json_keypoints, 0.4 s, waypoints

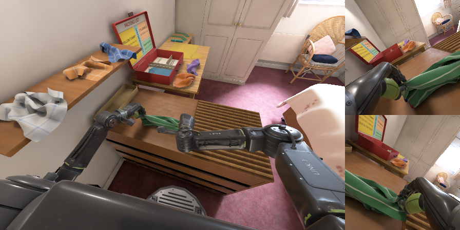R 474 47 789, 39 15 -91, 92 -10 38, 0, tips 15 43 122, 22 54 126, 4 54 125, -13 50 122, -27 52 109. L 491 280 791, 35 -23 -91, -92 10 -38, 0, tips 16 -41 122, 22 -54 125, 4 -52 124, -12 -49 122, -28 -90 109. Base. Head 12 50. Camera 97 18 1314, 63 13 -77, 21 -98 0
{"right": {"points": [427.7, 29.3, 897.9, 464.9, 48.2, 784.9, 483.3, 46.3, 792.5], "thumb": [15.1, 42.6, 122.5], "index": [21.5, 54.5, 125.6], "middle": [3.9, 54.3, 124.6], "ring": [-12.7, 49.9, 121.8], "little": [-27.1, 51.6, 109.0]}, "left": {"points": [449.4, 307.3, 900.5, 481.9, 280.8, 787.6, 500.3, 278.8, 795.1], "thumb": [15.5, -41.2, 122.4], "index": [21.6, -54.0, 124.9], "middle": [3.7, -51.8, 124.3], "ring": [-12.1, -49.4, 121.8], "little": [-27.8, -90.4, 108.8]}, "base": [0.0, 0.0, 0.000], "head": [0.208, 0.872]}

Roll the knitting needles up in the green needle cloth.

{"right": {"points": [384.5, 36.4, 886.7, 430.1, 54.0, 776.6, 448.2, 52.2, 785.7], "thumb": [16.2, 50.8, 119.3], "index": [20.8, 47.4, 123.1], "middle": [4.2, 53.5, 123.2], "little": [-27.2, 51.5, 109.0]}, "left": {"points": [403.8, 313.6, 889.2, 445.0, 285.9, 779.5, 462.8, 284.0, 788.5], "thumb": [15.9, -47.3, 120.3], "index": [21.0, -48.5, 122.9], "middle": [3.8, -50.3, 123.5], "ring": [-12.1, -49.3, 121.8], "little": [-27.5, -90.6, 108.9]}, "base": [-0.1, 0.0, 0.000], "head": [0.206, 0.872]}
